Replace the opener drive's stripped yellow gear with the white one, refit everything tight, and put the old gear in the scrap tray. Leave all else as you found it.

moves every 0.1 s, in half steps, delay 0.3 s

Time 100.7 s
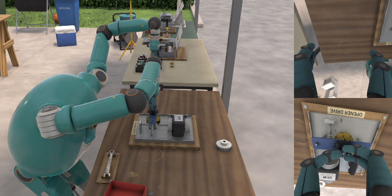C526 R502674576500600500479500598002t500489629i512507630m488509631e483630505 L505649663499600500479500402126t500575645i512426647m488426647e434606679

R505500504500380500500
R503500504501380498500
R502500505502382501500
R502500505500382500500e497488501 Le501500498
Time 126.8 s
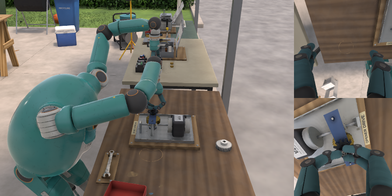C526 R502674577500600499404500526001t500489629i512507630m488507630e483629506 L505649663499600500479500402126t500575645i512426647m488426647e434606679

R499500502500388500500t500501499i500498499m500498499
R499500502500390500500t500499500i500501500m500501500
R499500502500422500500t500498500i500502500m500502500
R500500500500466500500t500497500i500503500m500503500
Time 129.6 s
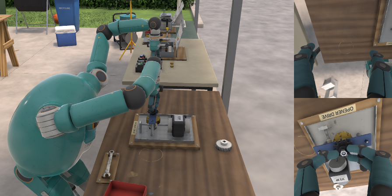C526 R502675576500600500535500594017t500483629i512516631m488516631e482624505 L505649663499600500479500402126t500575645i512426647m488426647e434606679

R499500502500612500500
R499500502500610500500e492480503
R499500502500610500500
R501500503500612500500e489476504
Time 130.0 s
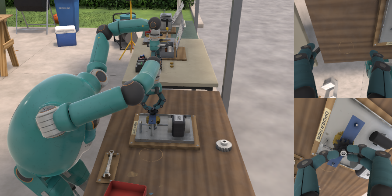C526 R502674577500600500593500536017t500483629i512516631m488516631e480620505 L505649663499600500479500402126t500575645i512426647m488426647e434606679

R502500501500610500500t500505501i500495500m500495500
R502500501500610500500e489476506
R502500501500602500500t500504500i500495500m500495500
R500500500500560500500t500504500i500494500m500495500
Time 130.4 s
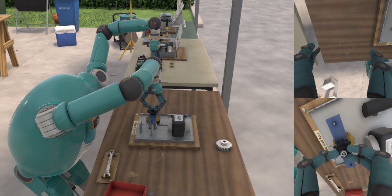C526 R502674577500600500589500455017t500483629i512516631m488516631e479615506 L505649663499600500479500402126t500575645i512426647m488426647e434606679

R500500500500520500500t500499500i500495500m500495500
Ri500494500m500495500
Rt500500499i500499499m500500499
Rt500504498i500499499m500499499
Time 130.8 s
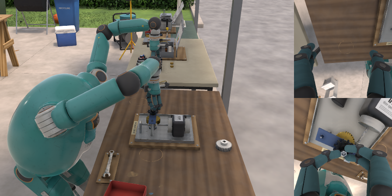C526 R502674577501600500542500409006t500487630i512511631m488511631e477611507 L505649663499600500479500402126t500575645i512426647m488426647e434606679

Rt500506497i500499498m500498498
R499502502t500506497i500497498m500497498
hold
Rt500505498i500497498m500496498
hold
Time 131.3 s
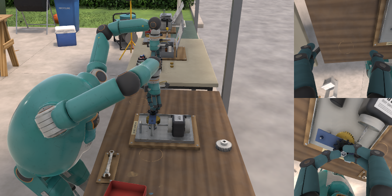C526 R502674577501600500541500409003t500488629i512508631m488509631e477611507 L505649663499600500479500402126t500575645i512426647m488426647e434606679

R502500501t500504499i500497499
Rt500503499i500498500m500497499
R500500500500472500500
R500500500500426500500t500503498i500498499e506512496
R500500500500398500500i500497498m500496498
R500500500500390500500t500504498i500496498m500495498
R501500498502388501500t500505497e511524494
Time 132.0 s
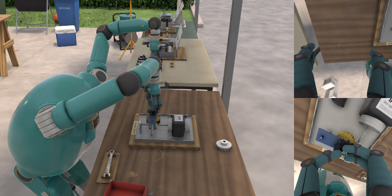C526 R502675577501600500548500412002t500489629i512507631m488509630e477612507 L505649663499600500479500402126t500575645i512426647m488426647e434606679

R501500498502388501500
R501500498500388500500e508520497
R501500498500388500500
R503500499500390500500e505514503
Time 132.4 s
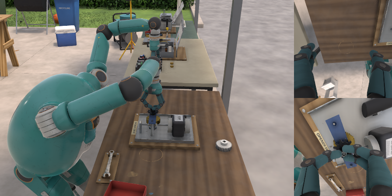C526 R501675577500600501596500473001t500489629i512506630m488508630e479617505 L505649663499600500479500402126t500575645i512426647m488426647e434606679

R503500499500390500500
R503500499500388500500
R502500501500388500500
R504500502500390500500e504516502
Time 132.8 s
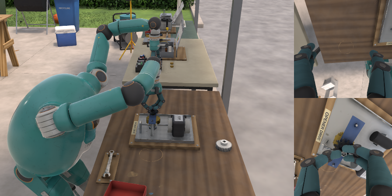C526 R501675577500600501585500553001t500489629i512506630m488507630e481621505 L505649663499600500479500402126t500575645i512426647m488426647e434606679

R504500502500388500500
R504500502500388500500e503512504
R504500502500390500500
R503500504500390500500
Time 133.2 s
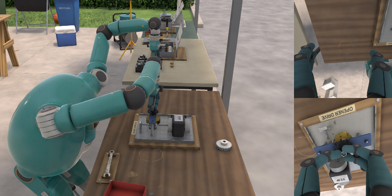C526 R502674576500600500517500598001t500488629i512506630m488507630e482625505 L505649663499600500479500402126t500575645i512426647m488426647e434606679

R503500504500388500500e502510505
R503500504500388500500
R503500504500388500500
R502500505500388500500e501510503
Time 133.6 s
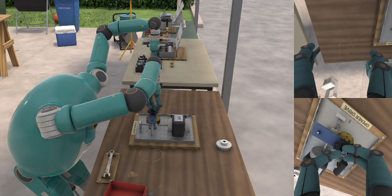C526 R502674576500600499439500579001t500489629i512506630m488507630e483628506 L505649663499600500479500402126t500575645i512426647m488426647e434606679

R500500504500390500500
R500500504500390500500
R500500504500388500500e500506504
R498500504500388500500t500502499i500498499m500498499
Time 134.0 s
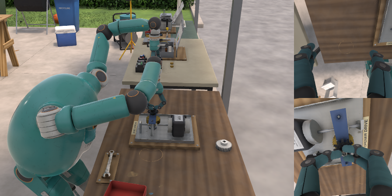C526 R502674577500600500400500507001t500489629i512507631m488507630e483630506 L505649663499600500479500402126t500575645i512426647m488426647e433605679

R498500504500390500500t500499500i500499500m500499500
R499500502500416500500t500498500i500502500m500501500
R499500502500462500500t500497500i500503500m500503500
Rt500496500i500504500m500504500
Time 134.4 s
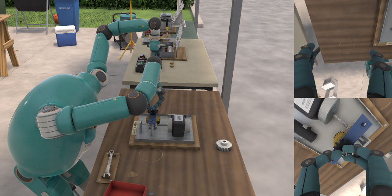C526 R502674577500600500427500431001t500489629i512507631m488508630e484632507 L505649663499600500479500402126t500575645i512426647m488426647e434606679

Rt500495500i500508500m500508500e500494500
R500500500500500500500t500497500i500508500m500508500
Ri500506499
Ri500501500m500502500
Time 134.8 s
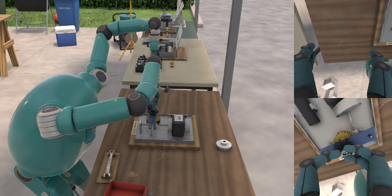C526 R502674577501600500458500409007t500486629i512510631m488510631e484634507 L505649663499600500479500402126t500575645i512426647m488426647e434606679

Ri500499500m500499500
hold
R501500498
hold
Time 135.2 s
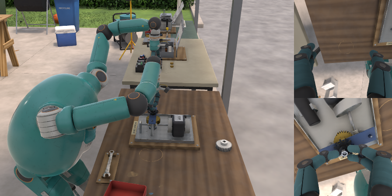C526 R502674577501600500458500409016t500483629i512516631m488517631e484633507 L505649663499600500479500402126t500575645i512426647m488426647e434606679

hold
R500500500500506500500
R500500500500542500500
R501500498500582500500e498494499
R501500498500598500500
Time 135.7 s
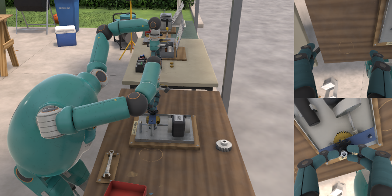C526 R502674577501600500457500410016t500483629i512516631m488516631e484633507 L505649663499600500479500402126t500575645i512426647m488426647e434606679

R501500498500602500500t500504500i500496500m500496500e498488499
R501500498500604500500t500505500i500495500m500495500
R501500498500594500500i500495500m500495500
R500502500500558500500t500504500i500495500m500495500
